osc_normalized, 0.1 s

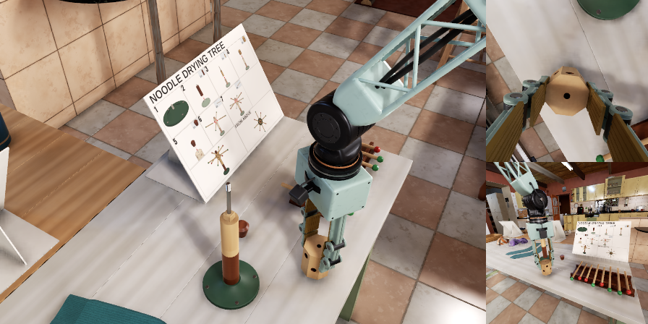R 823 -187 76, 0 0 -100, 83 -56 0, 57. Camera 653 400 856, 38 -63 -67, -86 -51 0

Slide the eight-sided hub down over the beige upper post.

[0.020, 0.019, 0.118, 0.001, -0.003, 0.063, 0.52]
